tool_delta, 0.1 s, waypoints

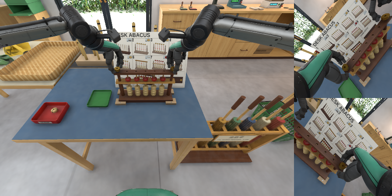R 115 283 439, 1 100 -1, -20 1 98, 35, tips 15 22 124, 23 72 125, 7 72 125, -10 40 65, -22 39 59. L -136 282 440, 0 100 0, -34 0 -94, 35, tips 15 -22 124, 24 -72 125, 6 -72 125, -10 -40 65, -22 -39 59. Base. Camera 475, 0 74 68, 100 0 0

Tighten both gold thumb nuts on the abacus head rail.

R499501500500500429501t499500500i500500500m500500500r500500500l500500500 L501499500500499428501t499499500i500500500m500499499r500500500l500500500 B500500500
